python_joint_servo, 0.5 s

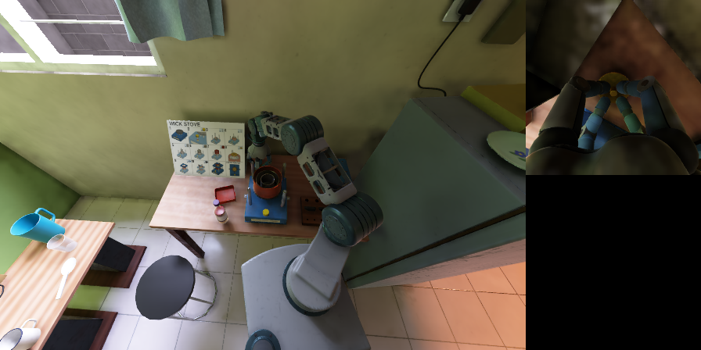R joints 48 -67 58 65 0 57 130, 642 45 34, 0 0 -100, -35 -94 0, 22, tips 0 -20 157, 21 0 158, 0 21 158, -21 0 158. Torso joints 483. Base. Head -11 52. Camera 14 149 771, 60 -12 -79, -19 -98 0
arm.servo_j([0.835, -1.178, 1.020, 1.139, 0.003, 0.986, 2.267])
arm.gripper.move(0.022)
arm.move_thumb(0.000, -0.020, 0.157)
arm.move_index(0.021, 0.000, 0.158)
arm.move_middle(0.000, 0.021, 0.158)
arm.move_ring(-0.021, 0.000, 0.158)
torso.move(0.483)
base.move(0.000, 0.000, 0.000)
head.move(-0.192, 0.912)

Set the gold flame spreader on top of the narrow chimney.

arm.servo_j([0.832, -1.175, 1.031, 1.140, 0.003, 0.973, 2.266])
arm.gripper.move(0.000)
arm.move_thumb(0.000, -0.011, 0.158)
arm.move_index(0.012, 0.000, 0.158)
arm.move_middle(0.000, 0.010, 0.158)
arm.move_ring(-0.010, 0.000, 0.158)
head.move(-0.190, 0.912)
